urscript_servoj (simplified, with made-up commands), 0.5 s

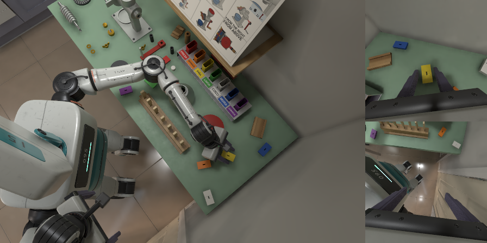R joints -10 141 64 108 154 -103 22, 250 -170 328, 0 0 -100, 64 -77 0, 128. L joints 84 23 -86 78 64 -62 38, 670 57 20, 53 -21 -82, -37 -93 0, 52. Torso joints 292. Camera 474 -51 1063, -1 23 -97, 100 6 0
right: servoj([-0.1817, 2.4679, 1.1175, 1.8770, 2.6850, -1.7892, 0.3768])
right: rq_move(0)
left: servoj([1.4721, 0.4030, -1.4965, 1.3608, 1.1116, -1.0828, 0.6588])
left: rq_move(152)
set_torso([0.292])

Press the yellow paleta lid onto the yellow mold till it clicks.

left: servoj([1.4719, 0.4016, -1.4961, 1.3600, 1.1086, -1.0848, 0.6640])
left: rq_move(210)
